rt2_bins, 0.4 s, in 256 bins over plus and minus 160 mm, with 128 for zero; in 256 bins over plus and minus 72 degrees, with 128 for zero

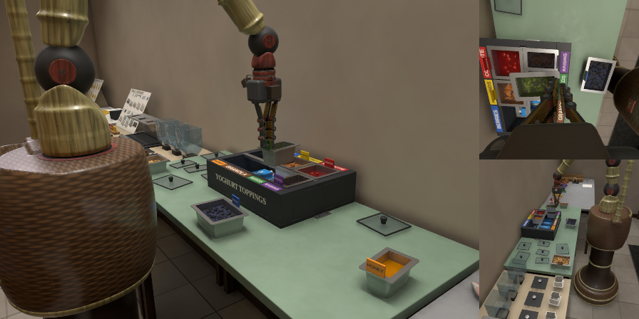R 518 -128 229, 1 0 -100, -100 -9 -1, 3. Base. Camera -120 -944 491, 53 80 -29, 83 -56 -3

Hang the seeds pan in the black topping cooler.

0 134 148 105 127 128 120 255 128 128 128
